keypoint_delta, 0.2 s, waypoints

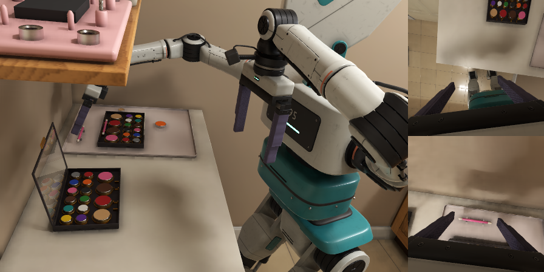R -376 620 1127, -38 92 -5, -12 0 99, 128. L 158 390 699, 0 100 0, -40 0 92, 128. Base. Camera 683, 6 49 87, 99 -11 0

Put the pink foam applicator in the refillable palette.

R500508500499500500501500500 L500500500 B500500500
